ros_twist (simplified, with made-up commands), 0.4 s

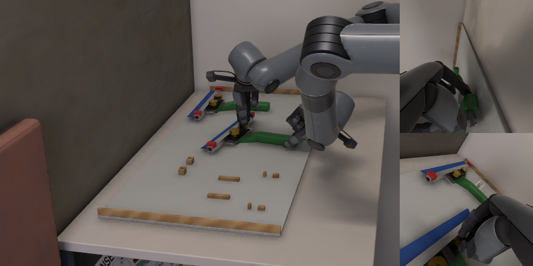R 656 -264 53, 2 -5 -100, 22 -97 5, 4, tips 14 36 123, 24 56 123, 6 56 124, -13 42 61. L 521 -211 25, 69 -12 -72, -2 98 -19, 10, tips 14 -28 123, 25 -64 125, 6 -45 63, -14 -43 56. Camera 239 1329 650, 30 -88 -36, -95 -30 -5

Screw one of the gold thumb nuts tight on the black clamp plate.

right_twist: {linear: {x: 0.000, y: -0.001, z: 0.025}, angular: {x: 0.00, y: 0.00, z: 0.09}}
right_gripper: {position: 0.009}
right_thumb: {thumb_x: 0.000, thumb_y: -0.003, thumb_z: 0.000}
right_index: {index_x: 0.000, index_y: 0.000, index_z: 0.000}
right_middle: {middle_x: 0.000, middle_y: 0.000, middle_z: 0.000}
right_ring: {ring_x: 0.000, ring_y: -0.004, ring_z: 0.009}
left_twist: {linear: {x: 0.000, y: 0.000, z: 0.000}, angular: {x: 0.00, y: 0.00, z: 0.00}}
left_gripper: {position: 0.000}
left_thumb: {thumb_x: 0.000, thumb_y: 0.000, thumb_z: 0.000}
left_index: {index_x: 0.000, index_y: 0.000, index_z: 0.000}
left_middle: {middle_x: 0.000, middle_y: 0.000, middle_z: 0.000}
left_ring: {ring_x: 0.000, ring_y: 0.000, ring_z: 0.000}
